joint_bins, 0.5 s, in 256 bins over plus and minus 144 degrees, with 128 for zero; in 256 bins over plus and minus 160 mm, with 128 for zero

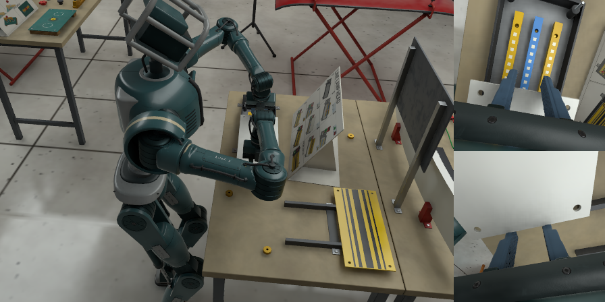R joints 86 21 -95 112 -94 96 7, 351 -61 103, -3 -19 -98, 100 -8 -1, 36. L joints 95 57 -108 123 -105 94 -27, 378 288 104, 4 34 -94, 100 -8 1, 36. Torso joints 434. Base. Camera 215 -1078 1092, 2 75 -66, 100 0 3

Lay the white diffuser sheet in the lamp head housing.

127 111 128 116 128 128 133 84 128 145 127 129 122 125 112 83 127 128 128 128
